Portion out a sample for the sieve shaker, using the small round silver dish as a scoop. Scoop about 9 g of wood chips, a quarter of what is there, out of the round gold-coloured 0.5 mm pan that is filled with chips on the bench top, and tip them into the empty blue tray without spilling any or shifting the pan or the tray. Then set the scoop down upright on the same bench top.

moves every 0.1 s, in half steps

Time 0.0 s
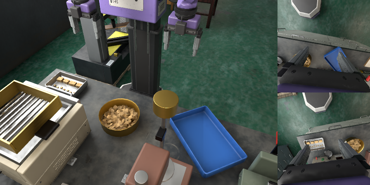C544 R445608443500600500591500458094e402547515 L534610415500600500591500458094e514527491

hold
R497500505 L494500499496496501500
R490500512 L483502496490490503500
R474500526 L460504492481476507500e492494529
R458498545 L435506487470460513496e501486544
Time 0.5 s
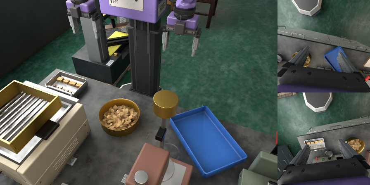C544 R444608444500600500591500458094e400547516 L532611414499600496593500462094e514527493

R439498564 L404510482461442522500e514478556
R423498580 L377514478455428535488e521476560
R412500590 L359522476455418551500e522480551
R409500596 L349528476459414565484
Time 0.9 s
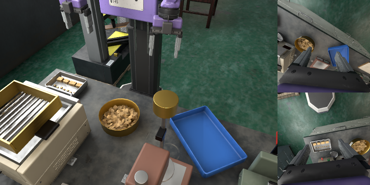C544 R434608455500600499591500458094e389545526 L515613411489596473599509494078e515524501

R413500592 L347534478469414575500
R422500584 L349540478480416582485
R439500566 L370540483489424578500
R462500542 L399536487498438567500e599496421
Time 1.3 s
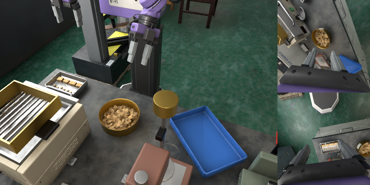C544 R421608468501600499591499458094e378545541 L492619408470582451581549532047e521522499

R477500524 L426530493504452554500e646510391
R488500514 L441526495507462546500e681538368
R490500512 L441526495509462545487e690570350
L426530491513452559500e670614337
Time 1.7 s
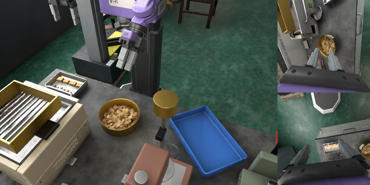C544 R418608472500600499591499458094e376546544 L480624407462574445556566551034e543526481

L411536485519440576490e624644340
L400542482525430589500
L400546480530424595496
L404550482534422594500
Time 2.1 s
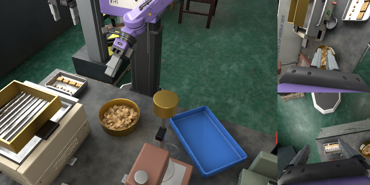C544 R418608472500600500591500458094e376546545 L466631405453564439506571570020e558547458

L409554485538422591500
L411558487538422589500
L411562489535422586500
L414564491532424578500
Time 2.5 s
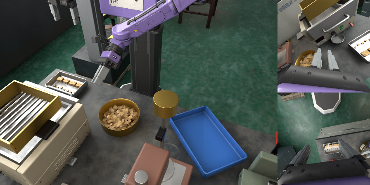C544 R418608472500600500591500458094e376546545 L452639402453555431447545572020e551567446

L420564494529426571500
L431556496525436561500
L445548500520446550500
L460536502513460536500
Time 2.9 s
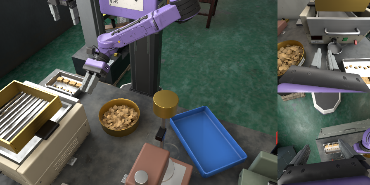C544 R417608472500600500591500458094e376546545 L442648401462551423414511549020e537581442

L472526502509472523500
hold
hold
L496502501500498502500
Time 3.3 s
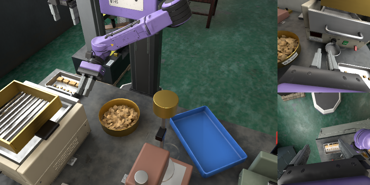C544 R417608472500600500591500458094e376546545 L438651401467550420408501539020e531585442

hold
hold
hold
L495504495
L490508487
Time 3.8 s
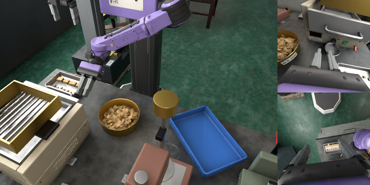C544 R418608472500600500591500458094e376546545 L438651401467550420408500539020e531585442

L481516470
L473522457
L468526448
L466530448
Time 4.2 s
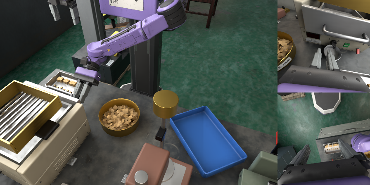C544 R418608472500600500591500458094e376546545 L434654395467550420408500539020e527588443

L473530453
L478532461498502502500
L485530468
L488528473
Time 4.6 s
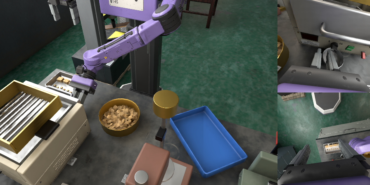C544 R418608472500600500591500458094e376546545 L430659388466550420408500539020e523594444

L491522481500500500500
L494516487
L495510493
hold
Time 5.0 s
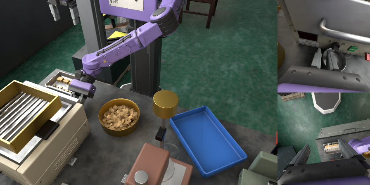C544 R417608472500600500591500458094e376546545 L429662386466550420408500539020e521596444

hold
L500500500500500500480
hold
hold
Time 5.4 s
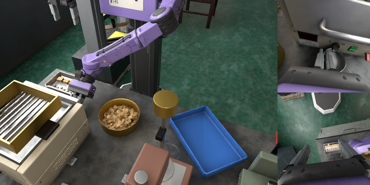C544 R418608472500600500591500458094e376546545 L429662386466550420408500539008e521597444

hold
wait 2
L505502503
L509502507
L518502513
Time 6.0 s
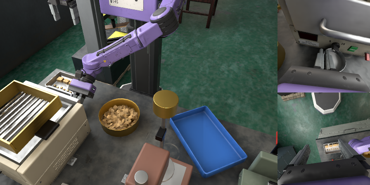C544 R418608472500600500591500458094e376546545 L429662386466550420408500539008e521596444

L529500520
L536498525
L540496526500502498500
L542484522501506496500
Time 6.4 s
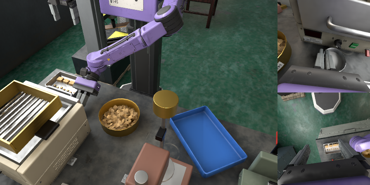C544 R418608472500600500591500458094e376546545 L434662390466550420408500539007e526594443

L543470516505512493500
L546454509508518487500
L548440499511524480500
L553434486517534467500
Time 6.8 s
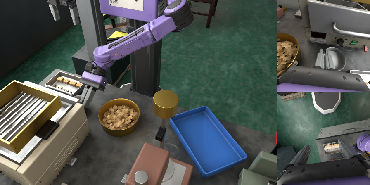C544 R418608472500600500591500458094e376546545 L441656391463554425411504546006e535588441

L555436476521542452500
L557440463523550438500
L558444457523556426500
L560446453518560418500
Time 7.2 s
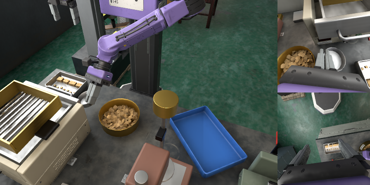C544 R418608472500600500591500458094e376546545 L450647387466572440429522566006e542575443

L558448453513562413500
L558454455505564412500
L558460455497564411500
L558468457489564413500
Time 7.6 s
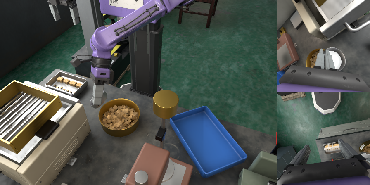C544 R418608472500600500591500458094e376546545 L459640379485586451470543585006e536567445

L559478459481564414500
L559492461473564415500
L559506461465564416500
L557514463458562423500
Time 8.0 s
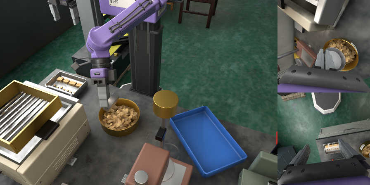C544 R418608472500600500591500458094e376546545 L467638374504583444515555582006e530563448

L554516468455558430500
L545514475462548445500
L534510485470536460500
hold
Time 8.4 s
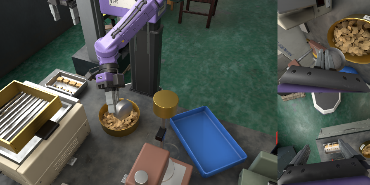C544 R418608472500600500591500458094e376546545 L475641368511564424560557556006e528560449

L510504497490510489500
hold
hold
hold
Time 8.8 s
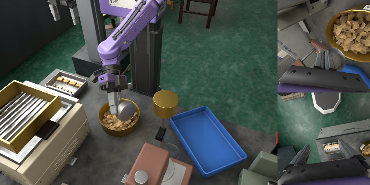C544 R418608472500600500591500458094e376546545 L476641368510560421565557551006e528559450

hold
L501502504493494495500
L499510506486490490500
L497524507482490485500
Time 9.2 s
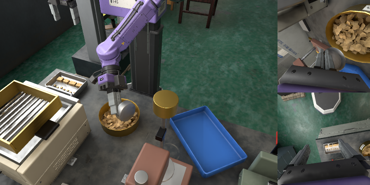C544 R418608472500600500591500458094e376546545 L477641368513558419565557551006e526560450

L495540507481492483500
L495548507486496486500
L495552509491500493500
L491544509499502506500
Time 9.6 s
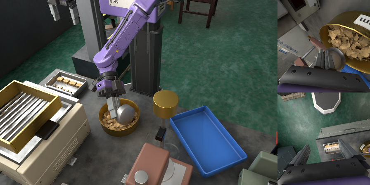C544 R417608472500600500591500458094e376546545 L476649369520549415567556548006e517565450

L486534516505502519500
L479522523511502531500
L474512530510504541500
L474500530501504550500
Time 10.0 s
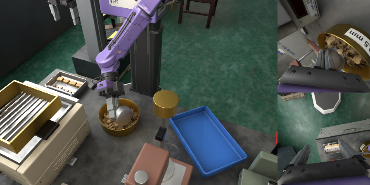C544 R418608472500600500591500458094e376546545 L473652373511555417559564549006e520566449

L478494530490504558500
L487490522483504559500
L492488517478502556500
L492494511490502530500
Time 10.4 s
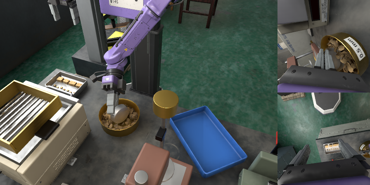C544 R418608472500600500591500458094e376546545 L471651376494548413538582543006e528565447

L489502508506500501500
L483506507517502479500
L483508509519500475500
L489500510501500496500
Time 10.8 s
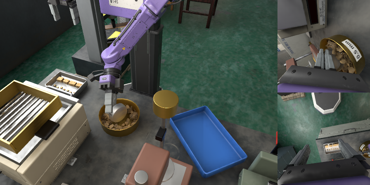C544 R418608472500600500591500458094e376546545 L469651377496553416543577547006e527564448

L498492510481498521500
L504488512469498539500
L503488510472500541500
L499496506495500523500
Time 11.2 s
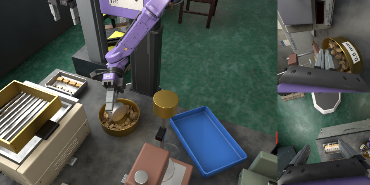C544 R418608472500600500591500458094e376546545 L469650379491544410532586539006e527565447

L494504499520502499500
L491512495542504482500
L491512495549506477500
L494506499534504495500
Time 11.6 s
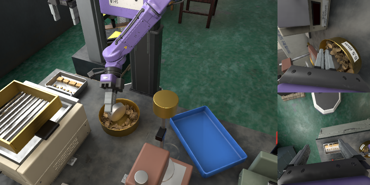C544 R417608472500600500591500458094e376546545 L468651378493559419537577553006e529564447

L500496502513500520500
L507488503490494544500
L513484504480490556500
L510488501491492546500
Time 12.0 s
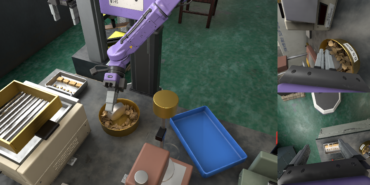C544 R418608472500600500591500458094e376546545 L469650379483555418519583552006e536564446

L506496497512498529500
L499508492539508502500e534502499
L495516491557518488500e530504500
L493514493563524489500e528514496
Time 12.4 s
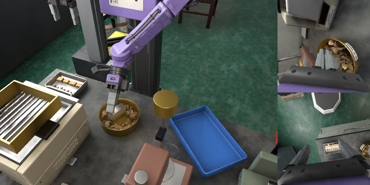C544 R418608472500600500591500458094e376546545 L469651377480569430519573566006e542565446

L495512495561524503500e535526493
L503508491550514525500e553538492
L510502486541502542500e570544496
L518498483534490554500
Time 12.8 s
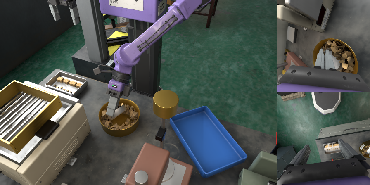C544 R418608472500600500591500458094e376546545 L470653376467582453517554582006e549570445

L523496480535484558500
L527494478539482559500
L529492476545482558500
L529488477547482558500
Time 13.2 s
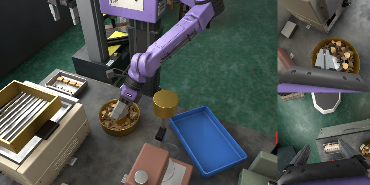C544 R418608472500600500591500458094e376546545 L473652373449578464497540591006e561580445

L526484482547480558500
L522480487543478558500
L517478491540478555500
L514478496531480546500
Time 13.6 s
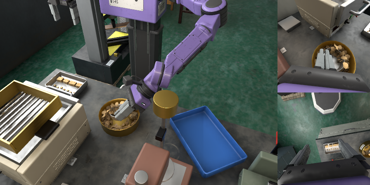C544 R418608472500600500591500458094e376546545 L476649371428565476477510597006e567590446

L508482499523484535500
L504488499513490522500
hold
hold
